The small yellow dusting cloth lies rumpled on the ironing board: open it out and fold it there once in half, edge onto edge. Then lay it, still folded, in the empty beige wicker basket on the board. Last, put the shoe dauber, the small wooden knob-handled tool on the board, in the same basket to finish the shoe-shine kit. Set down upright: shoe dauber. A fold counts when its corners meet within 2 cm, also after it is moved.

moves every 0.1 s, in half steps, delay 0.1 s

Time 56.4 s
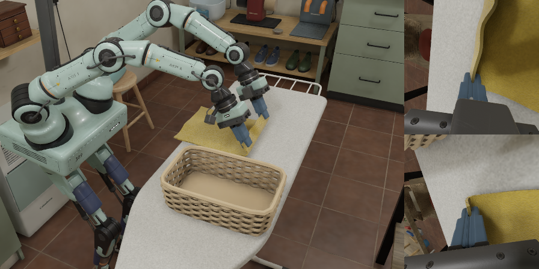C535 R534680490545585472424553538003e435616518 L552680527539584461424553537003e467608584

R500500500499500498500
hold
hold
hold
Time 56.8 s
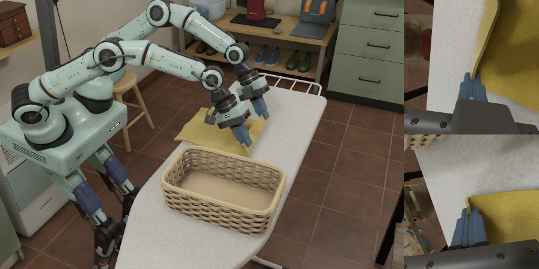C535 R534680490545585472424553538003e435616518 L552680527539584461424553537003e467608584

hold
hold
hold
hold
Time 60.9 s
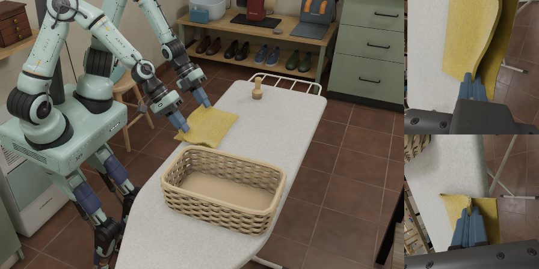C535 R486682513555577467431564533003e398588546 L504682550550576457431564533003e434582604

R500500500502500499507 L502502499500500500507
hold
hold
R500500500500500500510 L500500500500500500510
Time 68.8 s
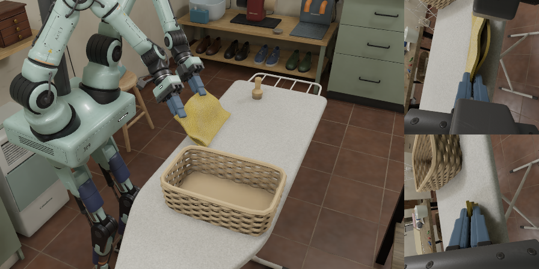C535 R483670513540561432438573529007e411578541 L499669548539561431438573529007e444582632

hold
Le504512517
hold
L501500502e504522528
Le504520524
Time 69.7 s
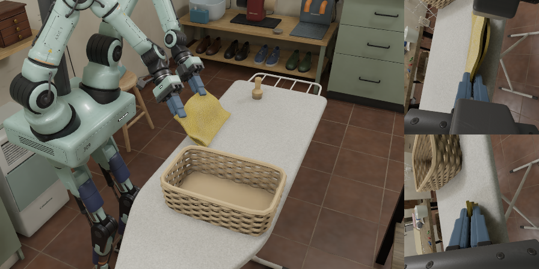C535 R483670513541561432438573529007e411578541 L499669548539561431438573529007e445586637

R502486489503494508500 L496484491504494509500
R502468474506488520500 L490468481510488522500
R504450459511482531500 L486450468516480535500
R509440448514478539500 L484440458519476543500e443408382
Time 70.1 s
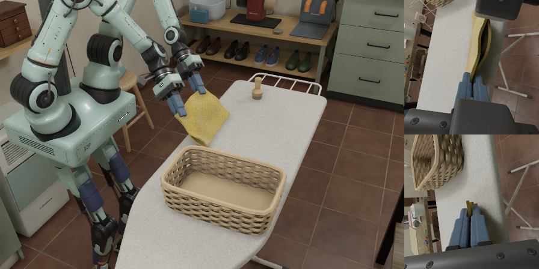C535 R483667512539565435433569528007e410576538 L499667547538565434433568529007e443584635

R520440443514474539500 L487442451518472548500
R535446441510468537500 L491450443513468549500
R558456435505460530500 L500460435509460549500
R579466431502452525500 L513468426504452545500
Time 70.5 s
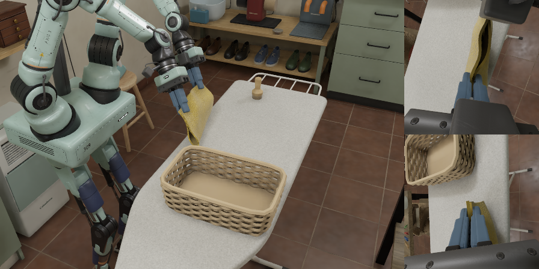C535 R487658503533577445417552522007e408571520 L497658539529579446414546522007e436570616

R597474426499446520500 L525474421500446543500
R608480424497442514500 L531480417496444541500
R613482425495440511500 L534484417495442539500
R614484427495438511500 L536486416494442538500
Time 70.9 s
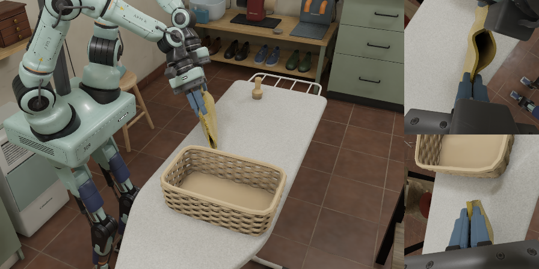C535 R502654491539581455409542497007e412573509 L501654527523586454403524495006e435566595

R613486425495438511500 L533488413493442536500
R609490423494438509500 L532490407490440535500
R601494416491438508500 L524494395487440535500
R590500414488438508500 L514500383486440533500
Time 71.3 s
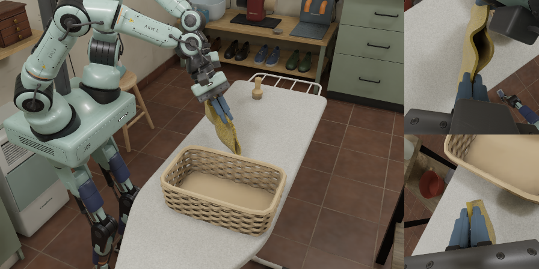C535 R520651480547582467413536466007e420579499 L506652513520588457407503463006e436568575

R573506415487442509500 L500506370483442528500
R557512416486444507500 L491510364481444522500e484542396
R547516419483448507500 L485514361479446519500e477546400
R540516419482448505500 L482514361478446517500
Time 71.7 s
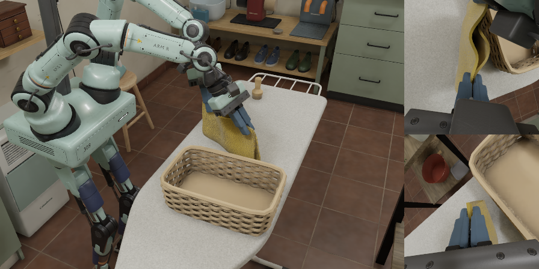C535 R532652466551583477427529438007e427590487 L507653493520588456424485437006e436574557

R536516424483452504500 L482514368479450516500
R533514430485456503500 L483514380481454515500
R523510451489468502500 L486510413486468512500
R513506472 L491506451
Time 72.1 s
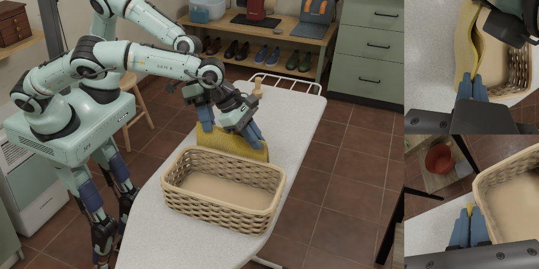C535 R538655454554582484444521420007e432601478 L504655472525585453445472421006e432582542

hold
hold
hold
R502500499
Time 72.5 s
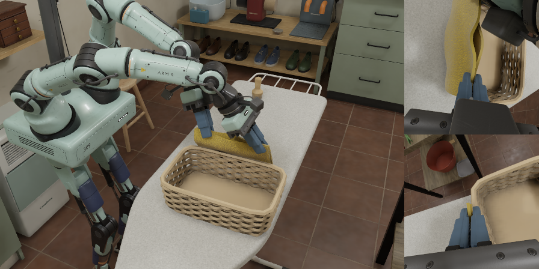C535 R538655452555582485449519416007e433605476 L504655468526584452450469419006e431585539

hold
hold
hold
hold
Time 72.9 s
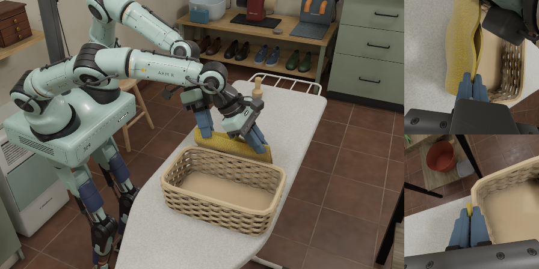C535 R539655452555582485449519416007e433605476 L504655468526584452450469419006e431585539

hold
hold
hold
hold
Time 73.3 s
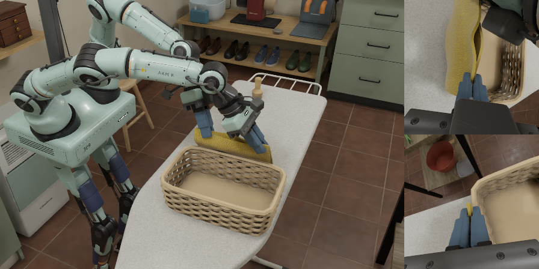C535 R539655452555582485449519416007e433605476 L504655468526584452450469419006e431585539

hold
hold
hold
hold
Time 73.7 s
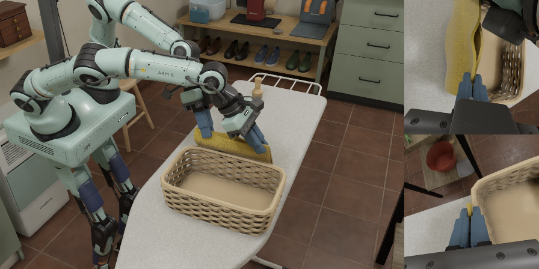C535 R539655452555582485449519416007e433605476 L504655468526584452450469419006e431585539

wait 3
R492514477497498502500 L492514477500498500500
R482530452495496503500 L482530452501496502500
R474546428494494506500 L471544428501494502500
R470552419493492507500 L469550417501492502500
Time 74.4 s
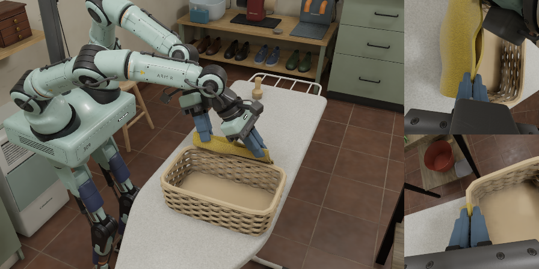C535 R537658448554583484449517416007e433605475 L502658464526584452451469419006e431586537

R470554419491492508500 L469554420
R470554426489494509500 L469554424501494502500
R474556436488496511500 L472556437e487562451
R477554443486498512500 L475554444503498501500e487560456
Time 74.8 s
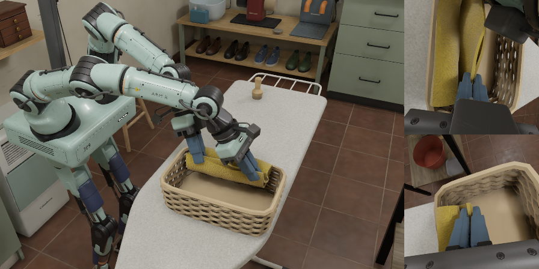C535 R533666435551584483452511413007e432610470 L498666451527585454453470417006e429596528

R478554449487498513500 L478554452503498498500
R481550457487500513500 L481550457503500498500
R486536471 L487536470
R492520484494500506500 L493520486502500499500
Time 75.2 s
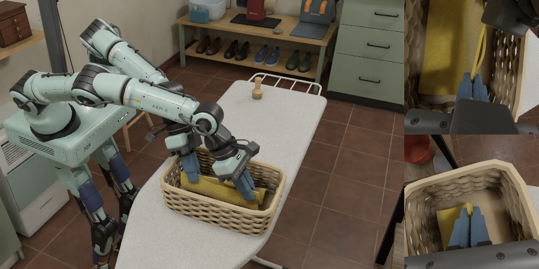C535 R529675427545586477452502412007e433615468 L494675443528585456454471416006e427605521

R497506495497500502500
hold
hold
hold
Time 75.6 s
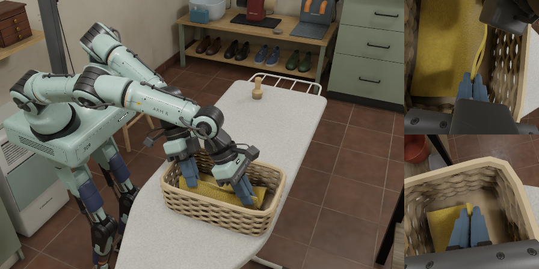C535 R529676426544587476452500412007e433616468 L494676442528585456454472416006e427607520

R499500498500500500510 L499500498500500500510
R499498498500500500507 L499500496500500500508
R498496497
R498494494500500500503 L498498494500500500503
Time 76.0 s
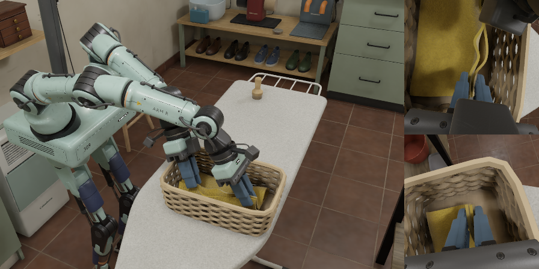C535 R528676426544587476452500412014e433616467 L493676442528585456454472416014e427607520

R495492489 L496494493
R491488487 L492490488
R486480483 L489482483
R483470482 L486474483
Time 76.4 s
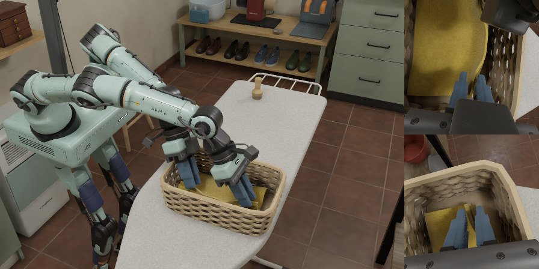C535 R528675424544586476452500412017e433616467 L493675441528585456454472416017e427608520

R481460489 L487462487
R479450497 L487450494
R474440505 L487438506
R472434509 L487432513
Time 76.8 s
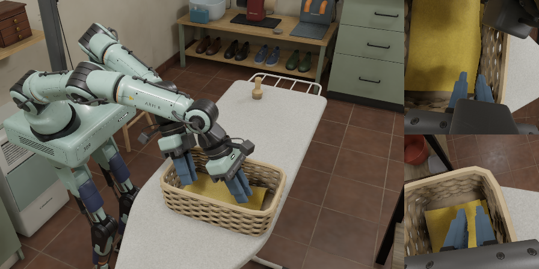C535 R525668423544586476452500412017e430612466 L491669439528585456454472416017e426608520

R466432510 L487432520
R464436512 L488438522
R474454508 L491456518
R484474506
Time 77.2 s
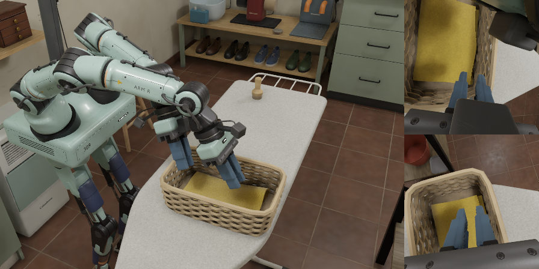C535 R519658424544586476452500412017e425603466 L489659442528585456454472416017e423601523

hold
hold
hold
hold
R475490495506508501505 L515494541502500499504
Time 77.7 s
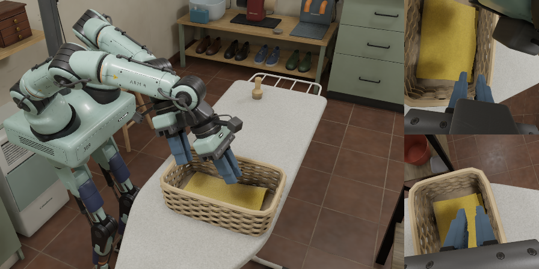C535 R518656425544587476452500412017e423601466 L488657442528585456454472416017e422599524

R451482492513518501510 L528488582505502497509e488448537
R429474487517526501500 L542480621506504494500e490424557
R418472489520530501506 L543480637506506494505e495420568
R416472489520530501500 L545480640506506494500e505422576
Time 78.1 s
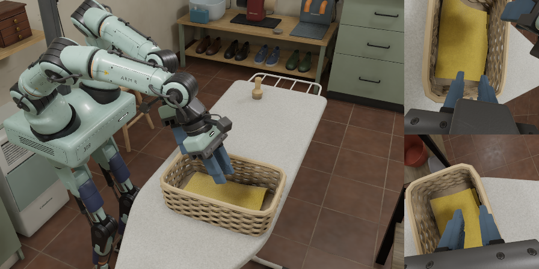C535 R511653423542588477444505417033e419597465 L492655455529586457452475416031e421593528

R416472489520532501505 L546482642506506494505e511428579
R416472486520532501500 L546480642506506494500e515434581
R417470488520532501506 L546482642506506494504
R416472486520530501500 L546480642506506494500
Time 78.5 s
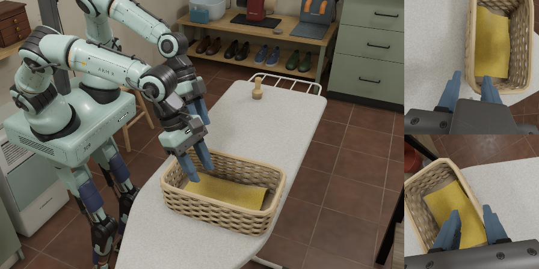C535 R498649421537591480431513429044e409590465 L500652478531586458448478417040e422581541

R416470489520530501505 L548480641506504494505
R415472487520530501500 L546480642506504494500
R416470489521530503505 L548482641506504494505e521464587
R419472486520530501500 L548484641506506494500e523470585
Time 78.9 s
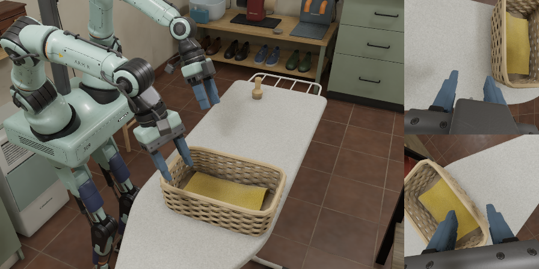C535 R484644419534593484420520444054e400584465 L507648500533586460445482418050e426572555

R423472489520530501504 L551486642506506494503
R430476489517526501500 L553492642507506493500
R440480492516522502500 L557500640507504493500
R452484493511518502500 L562508637506504494500
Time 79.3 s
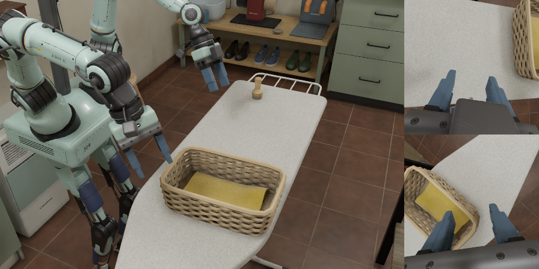C535 R472640417531594489412524460058e393580466 L515646523534585461442487420053e430567570

R462486494508514502500 L567516633506504494500
R473492496506510501500 L570524631506506494500e552508557
R483494497504506499503 L573532629506506494500e554514546
L576538625504506492500e559520535
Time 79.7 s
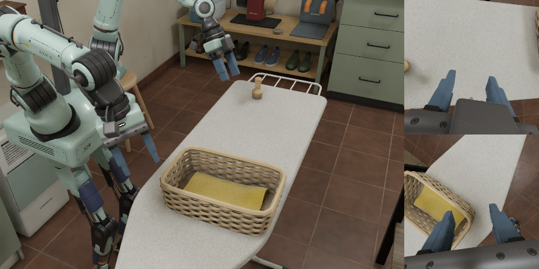C535 R466637416530595491409526468058e389579467 L525649544536585463439491421053e437567582

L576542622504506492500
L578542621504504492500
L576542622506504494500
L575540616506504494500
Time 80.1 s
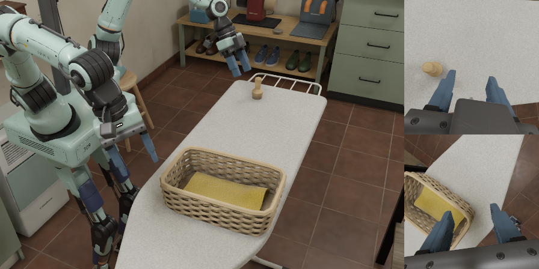C535 R465637416530595492409526469061e389578467 L537655564538585464436496423053e447571587

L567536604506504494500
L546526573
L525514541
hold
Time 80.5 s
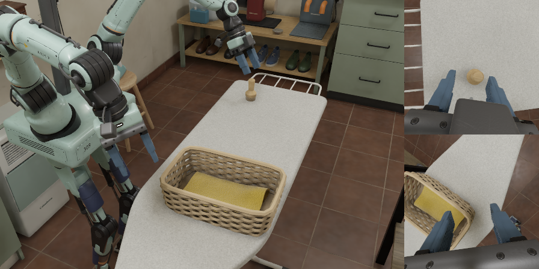C535 R465637416530595492409526469061e389579467 L547661580540585465435499424053e457577590

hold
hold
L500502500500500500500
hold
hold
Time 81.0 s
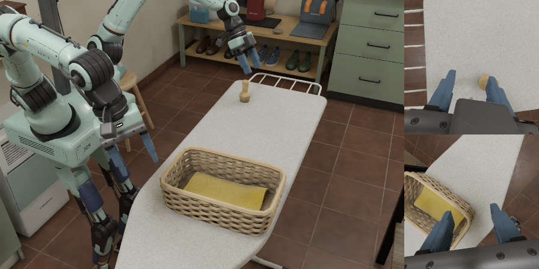C535 R465637416530595492409526469061e389579467 L548661580540585465435500424053e458577591

L475502491
L452506482
L434512469
L436522465500500500497e461476509
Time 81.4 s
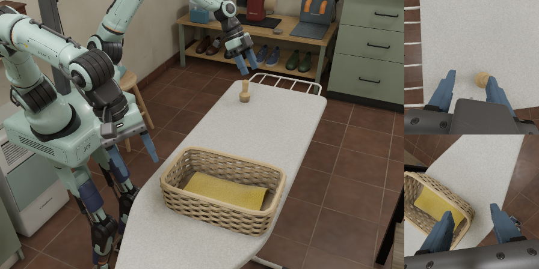C535 R465637416530595492409526469061e389579467 L543662579540585465435500424053e456576591

L462538465e489494495
L493552468500500500497e518512481
L517562472e540526473
L525560476e546530472
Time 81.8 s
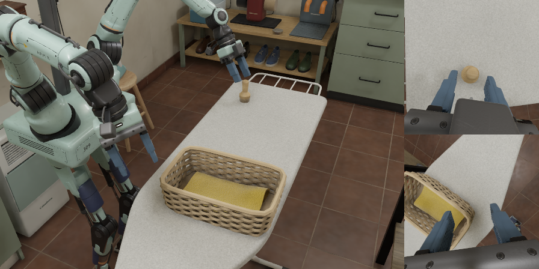C535 R465637416530595492409526469061e389579467 L538668573540585465435500424047e452574592

L521544484
hold
hold
L500502500500500500480
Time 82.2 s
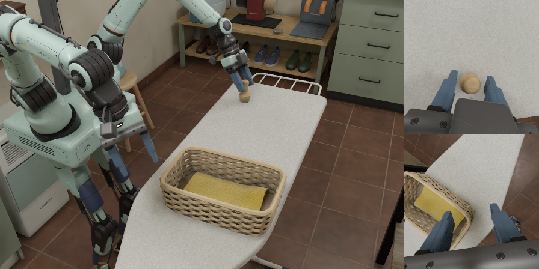C535 R465637416530595492409526469061e389578467 L541674571540585465435500424047e459578588

hold
hold
hold
L499500498500500500481
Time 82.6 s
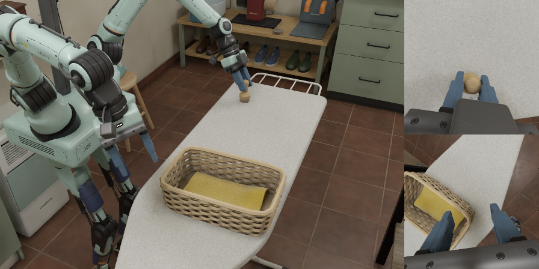C535 R465637416530595492409526469061e389578467 L541675571540585465435500424027e459578588

hold
hold
hold
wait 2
L497470492
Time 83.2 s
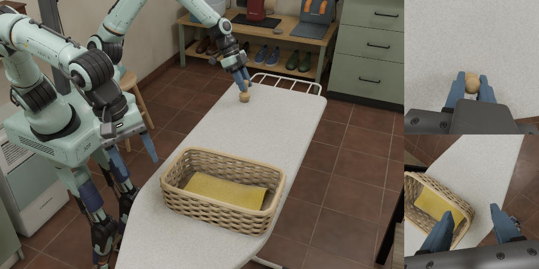C535 R465637416530595492409526469061e389578467 L541675571540585465435500424023e459578588

L495438482
L491402465
L485388448500502500500
L479398421500504500500
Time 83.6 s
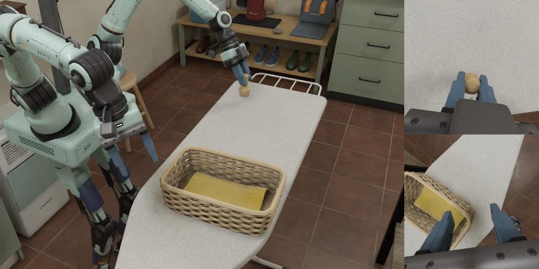C535 R465637416530595492409526469061e389578467 L540665567540585465435500424023e455575588

L472420396500506500500e450476464
L465448375500508500500e460486447
L463468364500508500500
L461480358500510500500
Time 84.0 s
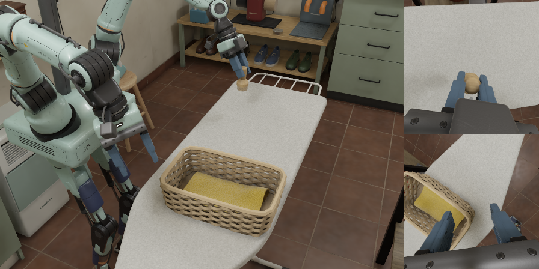C535 R465637416530595492409526469061e389578467 L536652551539585464432500426023e446571583

L461486358500510500500
L461488358500510500500
L461486358500510500500
L460486356500510500500e474516421
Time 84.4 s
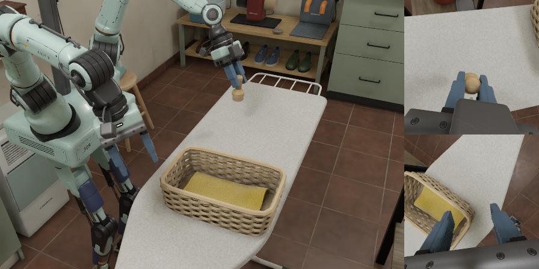C535 R465637416530595492409526469061e389579467 L530650529537585462428500430023e442571573

L460486356499510498500e475520418
L460488356499510498500
L461486358499510498500
L460486356498510501500
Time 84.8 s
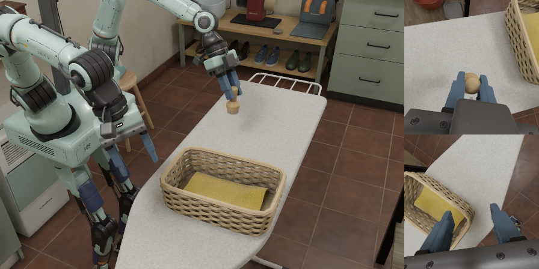C535 R465637416530595492409526469061e389579467 L524648506535585460425500434023e438574560

L461488358498510501500
L460488356500510500500
L458492357500510500500e489554421
L458496357500510500500
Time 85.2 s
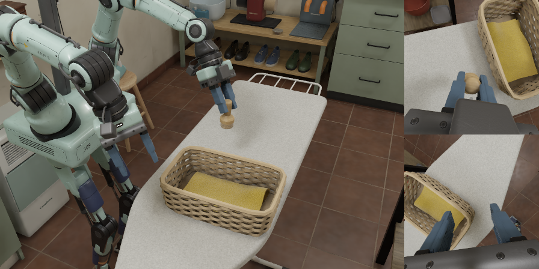C535 R465637416530595491409526469061e389578467 L518646483533585458421500438023e436580548

L458502357500510500500
L461510358499510498500
L463516361499508498500
L468518372497508499500
